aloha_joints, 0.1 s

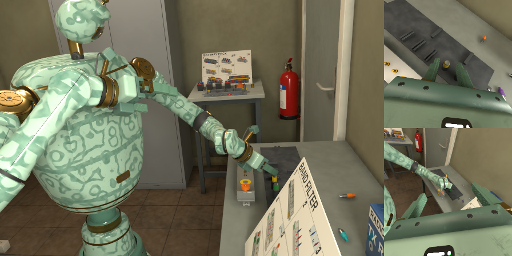R joints 64 46 -34 134 -108 69 -42, 378 -51 1277, 24 90 -36, 90 -8 42, 110. L joints 39 32 -49 101 46 -133 -39, 518 318 940, 43 61 -67, 82 -58 0, 40. Torso joints 390. Camera 879 -628 1469, -54 77 -34, 83 54 -10
[0.675, 0.566, -0.863, 1.763, 0.809, -2.326, -0.683, 0.37, 1.110, 0.806, -0.592, 2.341, -1.877, 1.205, -0.726, 1.00, 0.390]

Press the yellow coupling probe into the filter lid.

[0.681, 0.577, -0.887, 1.733, 0.784, -2.268, -0.697, 0.29, 1.110, 0.805, -0.593, 2.340, -1.878, 1.205, -0.726, 1.00, 0.390]
